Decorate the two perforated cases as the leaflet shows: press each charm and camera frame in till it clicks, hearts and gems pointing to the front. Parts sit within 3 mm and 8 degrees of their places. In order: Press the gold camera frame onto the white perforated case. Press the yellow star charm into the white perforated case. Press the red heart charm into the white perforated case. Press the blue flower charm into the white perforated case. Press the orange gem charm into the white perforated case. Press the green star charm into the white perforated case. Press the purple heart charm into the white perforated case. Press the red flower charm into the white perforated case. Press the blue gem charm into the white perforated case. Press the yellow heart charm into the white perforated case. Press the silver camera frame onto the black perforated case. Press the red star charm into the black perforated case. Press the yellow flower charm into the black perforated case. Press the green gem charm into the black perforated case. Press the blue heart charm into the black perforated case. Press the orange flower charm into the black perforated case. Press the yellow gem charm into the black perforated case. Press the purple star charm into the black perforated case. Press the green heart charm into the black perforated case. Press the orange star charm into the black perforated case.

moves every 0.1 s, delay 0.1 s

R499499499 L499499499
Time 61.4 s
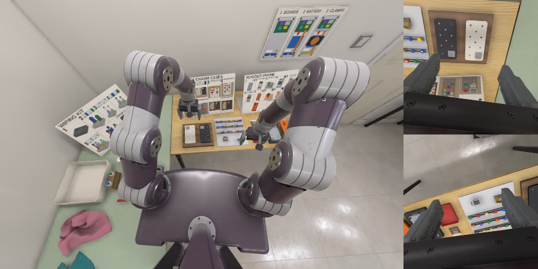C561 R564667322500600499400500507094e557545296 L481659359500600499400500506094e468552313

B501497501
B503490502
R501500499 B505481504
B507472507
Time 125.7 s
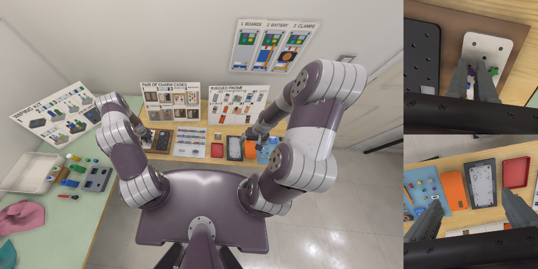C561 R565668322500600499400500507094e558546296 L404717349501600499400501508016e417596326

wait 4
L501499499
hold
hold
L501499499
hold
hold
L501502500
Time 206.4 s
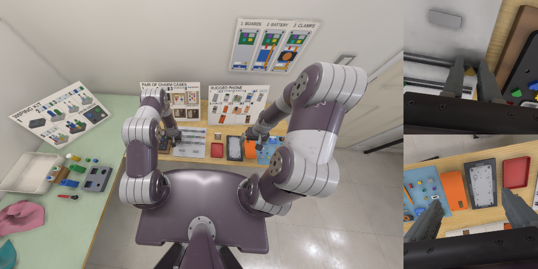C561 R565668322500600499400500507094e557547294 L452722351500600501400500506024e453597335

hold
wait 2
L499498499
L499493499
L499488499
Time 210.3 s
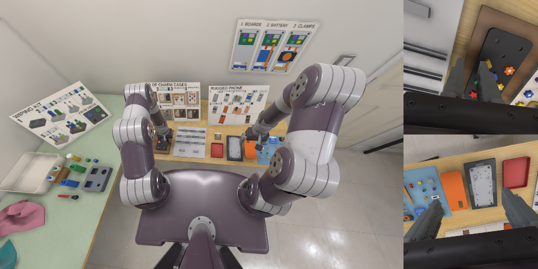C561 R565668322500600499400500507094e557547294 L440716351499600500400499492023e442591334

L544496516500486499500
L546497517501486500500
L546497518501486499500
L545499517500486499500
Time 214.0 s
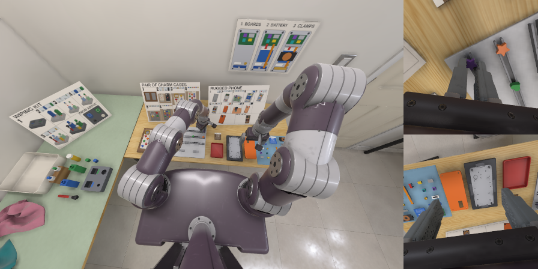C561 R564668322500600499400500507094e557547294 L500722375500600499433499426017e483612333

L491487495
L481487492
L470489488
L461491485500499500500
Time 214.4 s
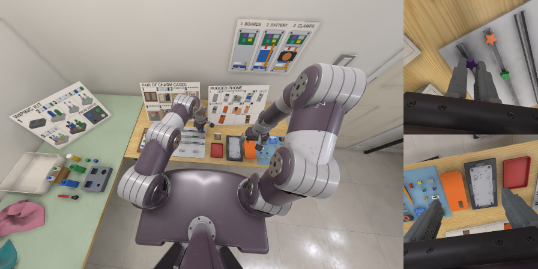C561 R564668321500600499400500507094e556547294 L494717372500600500433500426017e480605334

L455493482
L452495480
L451496480
L450497480
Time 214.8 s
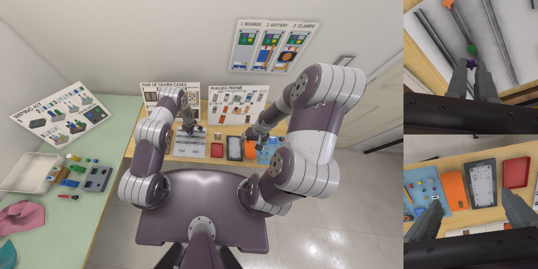C561 R564668322500600499400500507094e557547294 L475715365501600500433501426017e470595335

L449498479499499501500
L450499479
L450500480500499501500
L450501480
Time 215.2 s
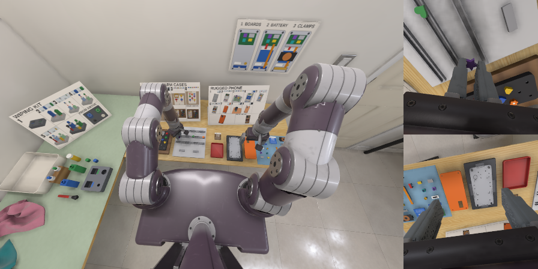C561 R564668322500600499400500507094e557547294 L453714356501600500434500425017e455591335

L452502481
L454502481
L461503484499499501500
L468504486
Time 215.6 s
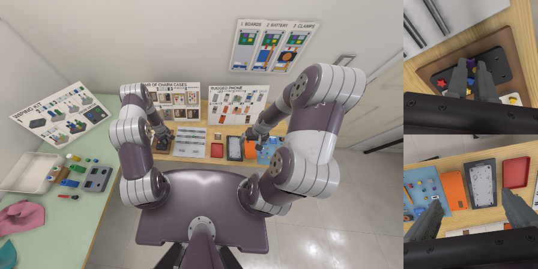C561 R565668322500600499400500507094e557547294 L433715348501600500434500424017e439590333

L478505490
L486504494500499500500
L493503497
hold
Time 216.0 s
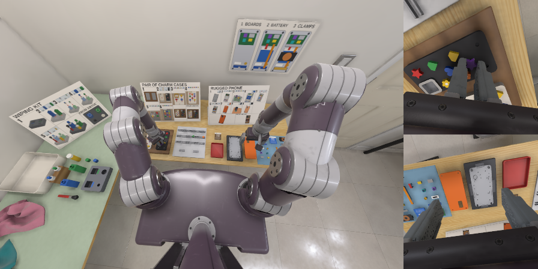C561 R565668322500600499400500507094e557547294 L425717345501600499436500423017e430591331

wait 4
L501499499
hold
hold
hold
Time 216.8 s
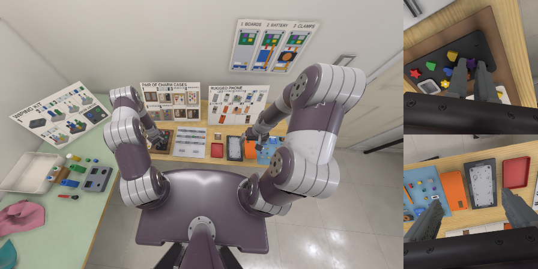C561 R565668322500600499400500507094e557547294 L425717345501600499436500424017e429592331

L500502500
L500505501
L500507500
L500507499
L500506499
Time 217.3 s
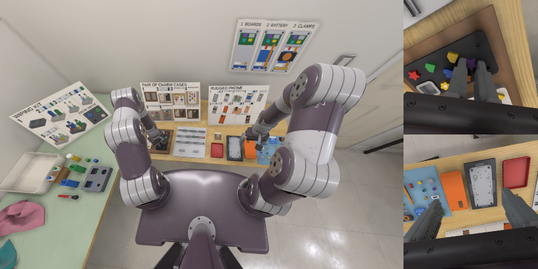C561 R565668322500600499400500507094e557547294 L425720345501600499436500424017e429594331

L500507499
L500508499
hold
hold
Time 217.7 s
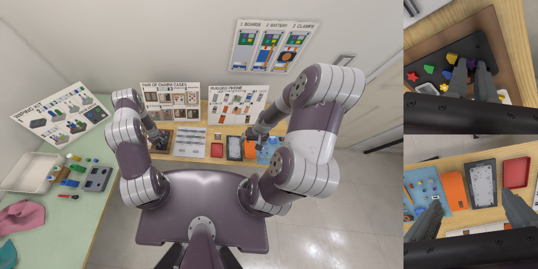C561 R564668322500600499400500507094e557547295 L424720346501600499436500423017e429595332

L500503499
L501500499500500500510
L501500499500500500505
L500498499
L500494499
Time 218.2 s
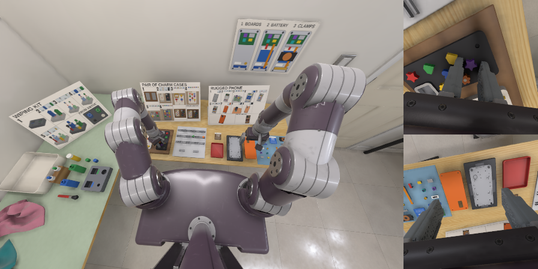C561 R565668322500600499400500507094e557547294 L425720345501600499436500424022e430595331

L502489499
L510488502501504500500
L520490505500508500500
L530492508500509500503
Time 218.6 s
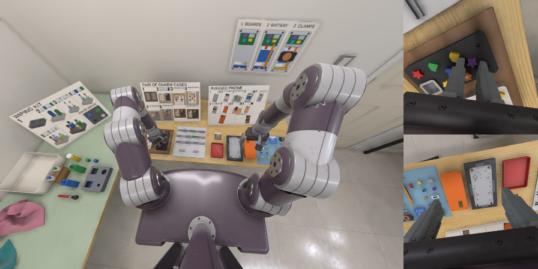C561 R565668322500600499400500507094e557547294 L427717346501600500434500425022e431591331

L539494510500509500500
L547496512500509500500
L552497514501509500500
L554499514501509500500
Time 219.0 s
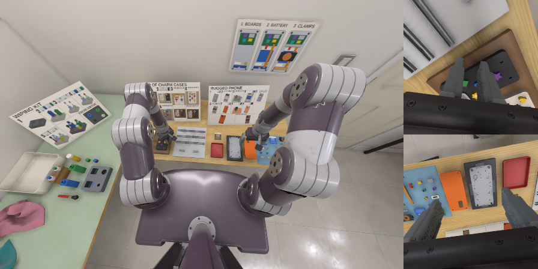C561 R565668322500600499400500507094e557547294 L443714350500600499424499435025e445589333

L554501514500509499500
L552502514500509499500
L550504514500509499500
L542506511501508499500
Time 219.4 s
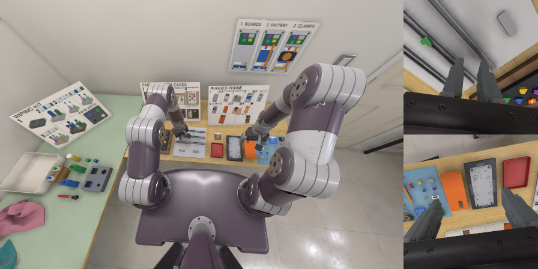C561 R564668322500600499400500507094e557547294 L466715357499600500416499446025e463592334

L533507508501508499500
L523507506500508499500
L513507503500506499500
L506504501
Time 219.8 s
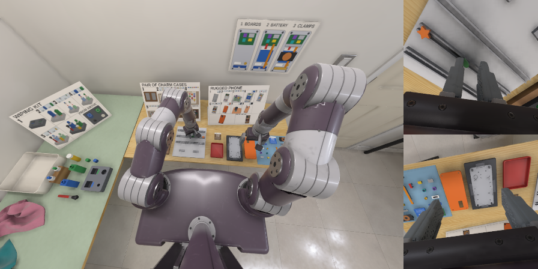C561 R564668322500600499400500507094e557547294 L480718361499600500410499457025e473597334

L501501500
hold
hold
hold
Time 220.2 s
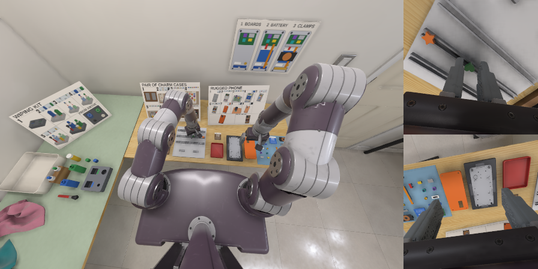C561 R564668322500600499400500507094e557547294 L482720361500600500409500459025e474598334

hold
hold
L499500500
hold
L499499499
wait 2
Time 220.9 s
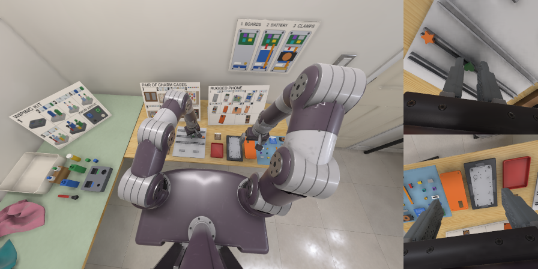C561 R564668322500600499400500507094e557547294 L482720361500600500409500459025e474599334

L500504500
L500508500500499500500
L500507499
L500504499
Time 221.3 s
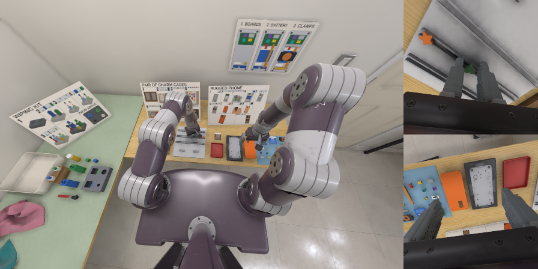C561 R564668322500600499400500507094e557547294 L482722362500600500409500458025e474601334

L500502499
hold
hold
L499499499501500500475
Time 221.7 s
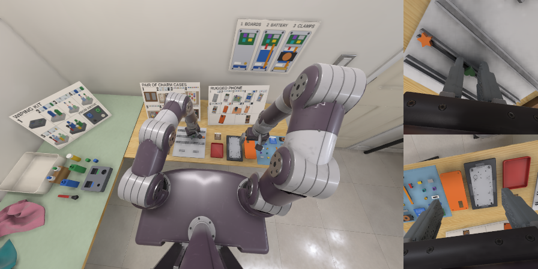C561 R564668322500600499400500507094e557547294 L482723361500600500409500458025e474602334

hold
hold
hold
L500498500
L500494500
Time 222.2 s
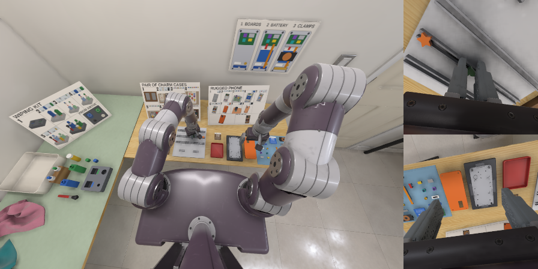C561 R564668322500600499400500507094e557547294 L482723361500600501409500458016e474602334

L498489499
L491487495500504500500
L482487492499507500500
L472489489499508500500
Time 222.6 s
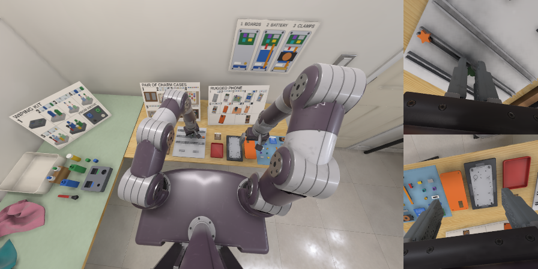C561 R564668322500600499400500507094e557547294 L479719360500600501408500462016e473598334

L464491487500509501500
L457493484500509501500
L453494482499509500500
L452496481499509500500
